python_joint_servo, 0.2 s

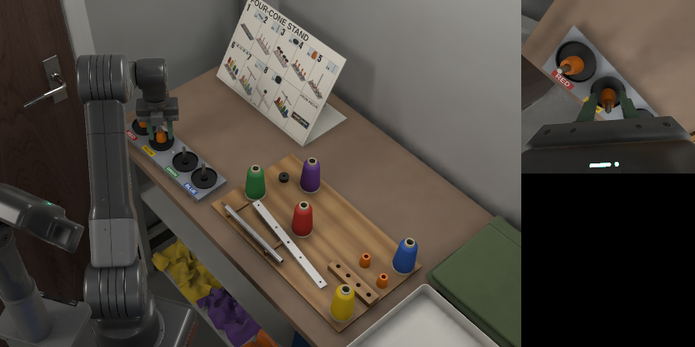R joints -20 51 71 0 58 0, 630 143 50, 0 0 -100, 35 -94 0, 41. Torso joints 418. Base. Camera -595 -490 1469, 63 18 -76, 28 -96 1
arm.servo_j([-0.355, 0.890, 1.237, 0.005, 1.012, -0.004])
arm.gripper.move(0.041)
torso.move(0.418)
base.move(0.000, 0.000, 0.000)

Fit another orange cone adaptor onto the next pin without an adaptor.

arm.servo_j([-0.354, 0.860, 1.227, 0.004, 1.051, -0.004])
